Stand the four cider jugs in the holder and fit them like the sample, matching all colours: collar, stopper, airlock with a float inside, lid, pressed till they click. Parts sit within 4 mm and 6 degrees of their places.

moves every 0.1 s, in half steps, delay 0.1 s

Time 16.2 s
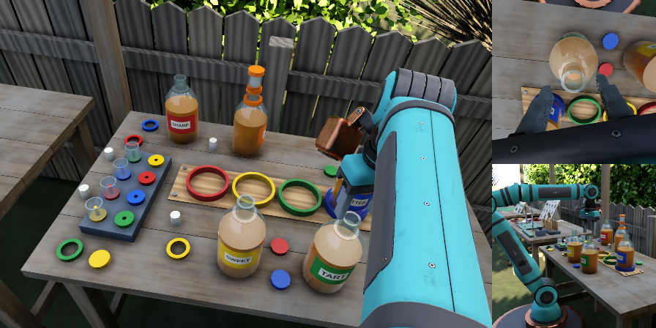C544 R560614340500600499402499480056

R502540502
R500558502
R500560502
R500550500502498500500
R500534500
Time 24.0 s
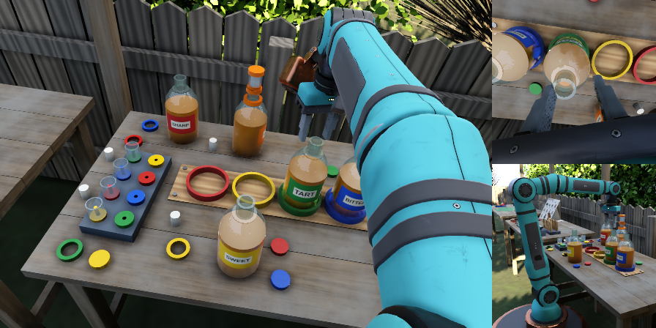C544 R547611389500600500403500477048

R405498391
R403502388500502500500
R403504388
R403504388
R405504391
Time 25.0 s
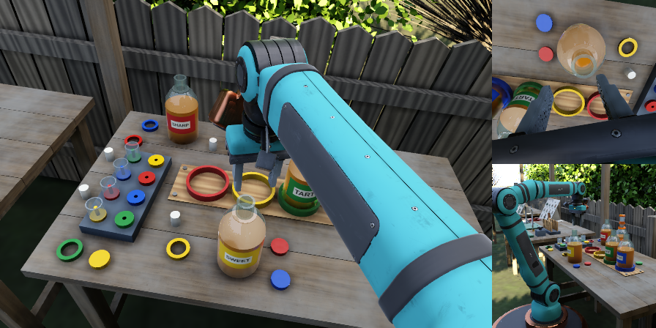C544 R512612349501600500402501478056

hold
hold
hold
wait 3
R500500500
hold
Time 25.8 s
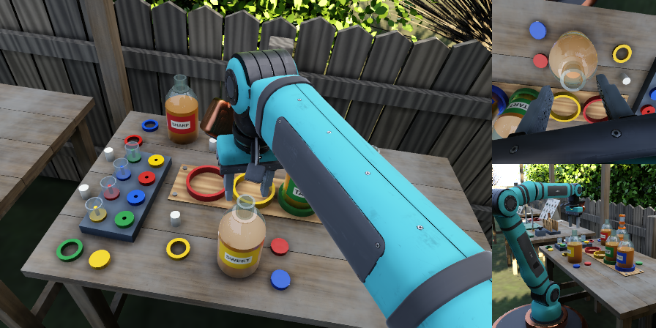C544 R510614347500600500402500479056

hold
R500520500
R502540498
R502558498
R502560498
R500550498
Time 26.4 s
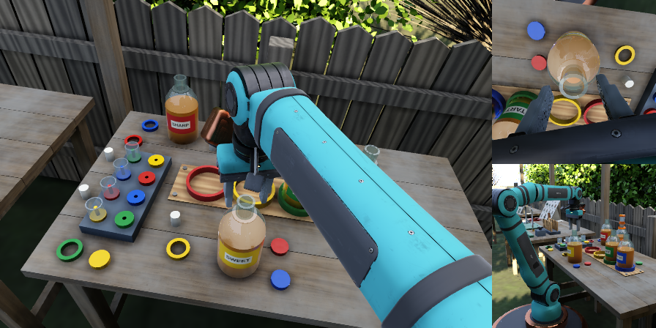C544 R510620347500600500402500479056

R500534500
R500520498
hold
hold
R500500500500500500469
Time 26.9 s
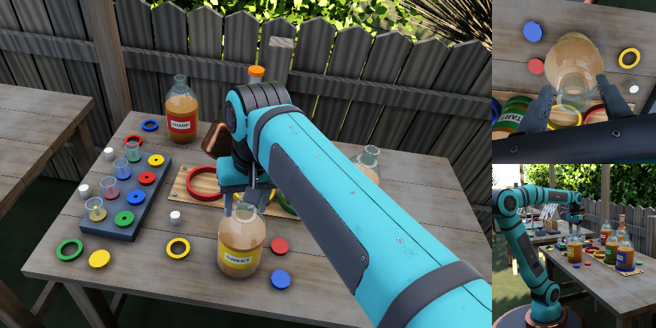C544 R510626347500600500402500479056

R500498500
hold
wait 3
R498488500
R500476502
R502462511
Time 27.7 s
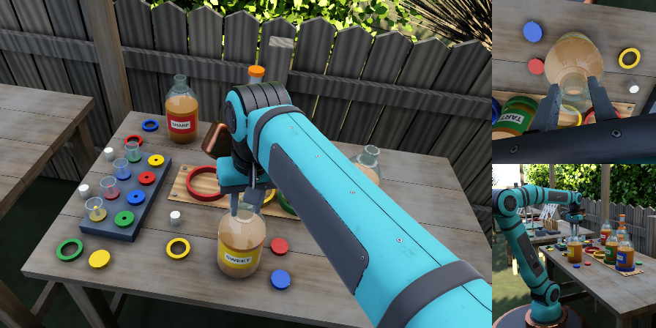C544 R510626347500600500402500479035

R506446523
R510438547
R513430570
R518440599
R522456620
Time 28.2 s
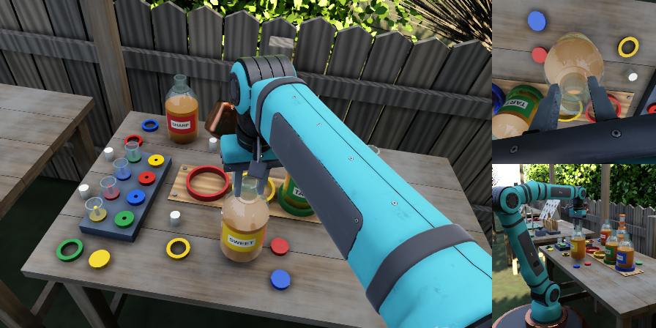C544 R512616357500600500402500479035

R525472637
R528482644
R528488642
R526494633498498500500
R523496616
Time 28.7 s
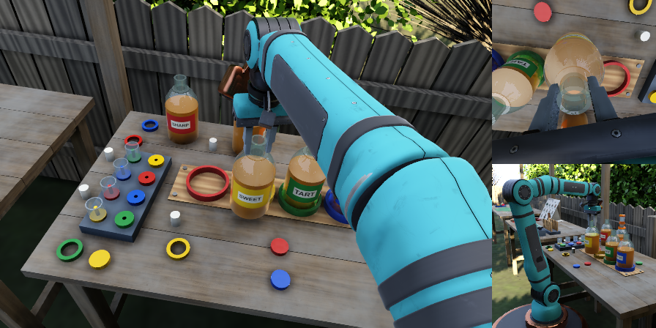C544 R517614384500600500402500479035

R518498597
R514500568
R510500543
R504496521
hold
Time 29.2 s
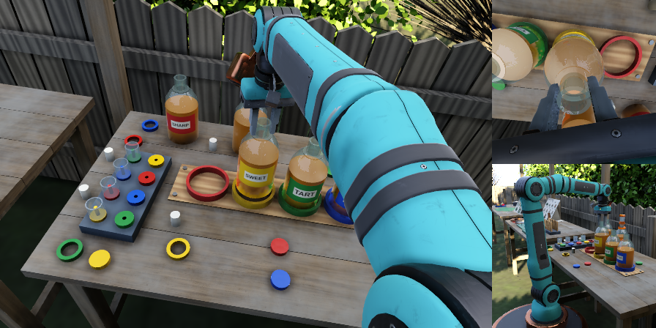C544 R519616398500600500402500478035

hold
hold
R500490498
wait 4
R501488496
hold
hold
R500498498
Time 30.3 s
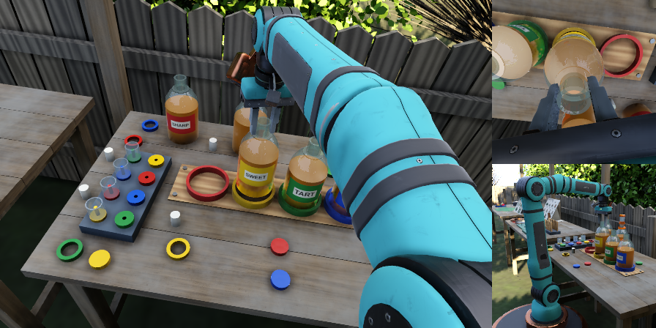C544 R519616399500600499402500478035

R500508498
R500512498
R500512498
R500518498
R500524498
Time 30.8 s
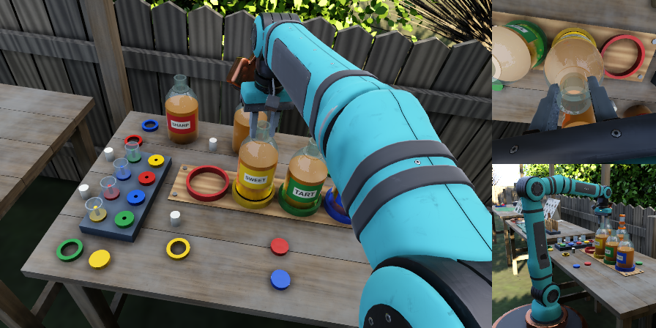C544 R519620399500600500402500478035

R500524498
R500518498
R500506498
hold
hold
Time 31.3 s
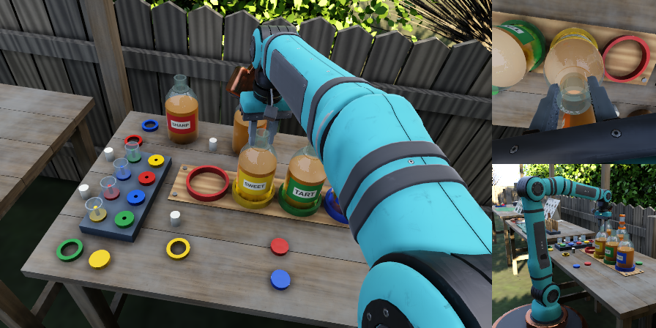C544 R520625399500600500402500478035

hold
R500490498
hold
hold
hold
R500488498
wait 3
R500498498500500500513
hold
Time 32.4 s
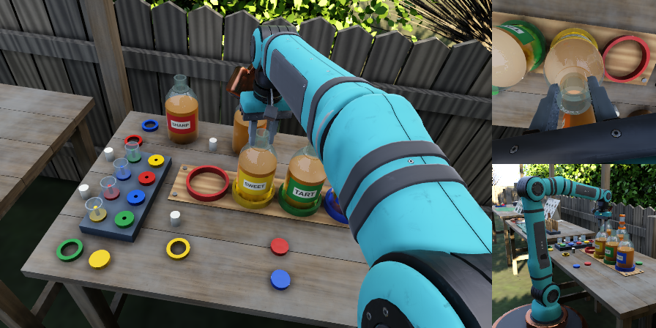C544 R520625399500600499402500478035

hold
hold
R500498498
R500488498
R498472500502500500500
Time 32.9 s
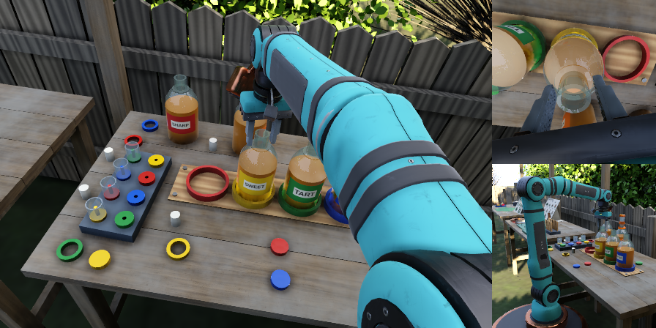C544 R520624399500600499402500478048

R493446505
R483428515
R465426534
R445438557
R422460579
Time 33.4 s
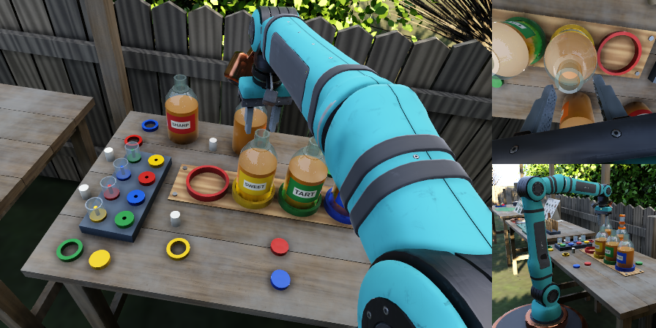C544 R516614402500600500402500478048

R407478596500500500508
R397492605
R392498610
R392500610
R392500610
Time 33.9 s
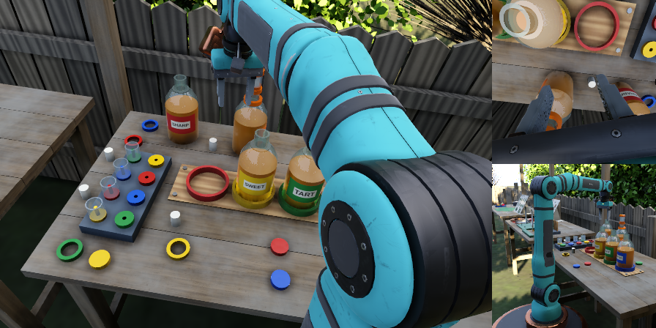C544 R498610421500600500402500478056

R392500610500502502500
R392500610
R392500610
R394502608
R404508598
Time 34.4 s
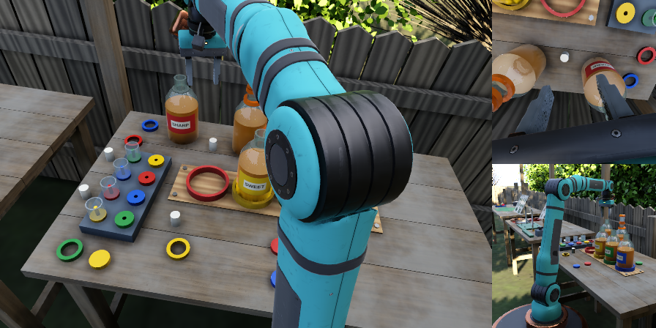C544 R477611443500600499402500479056

R419512585
R440516560
R462514538
R482510519
hold
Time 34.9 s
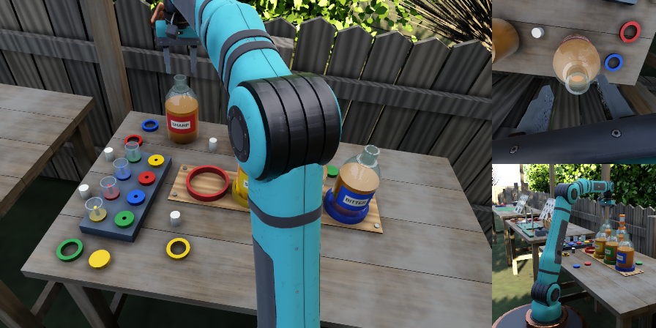C544 R463613457500600499402500479056

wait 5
R502496498
hold
hold
hold
R502518498
R502540498
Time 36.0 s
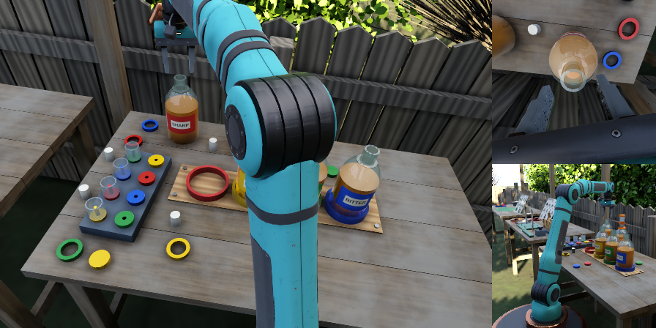C544 R463614458500600500402500479056

R502556498
R502560500
R502548498
R502534498
R502518498
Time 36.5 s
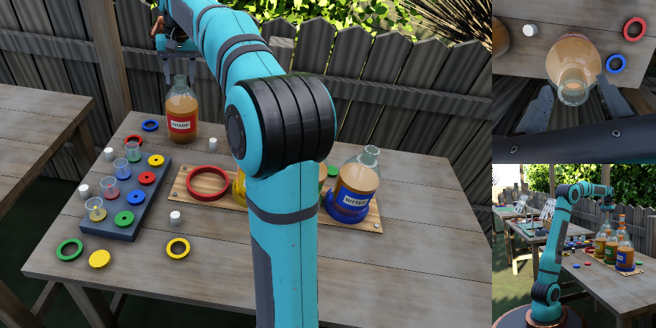C544 R463624458500600499402500479056

hold
hold
R502498498500500500469
hold
hold
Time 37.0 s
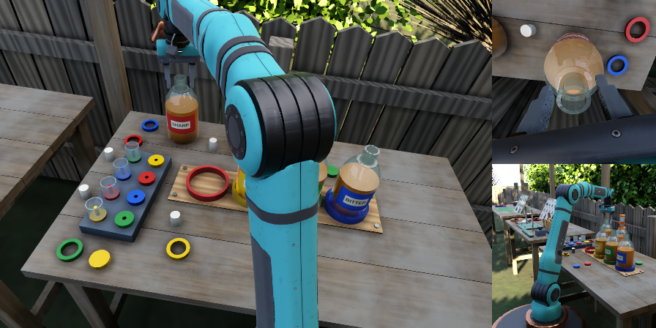C544 R463626458500600500402500479044

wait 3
R500488498
R501476496
R504462489
R511446476
R520434457502502500500
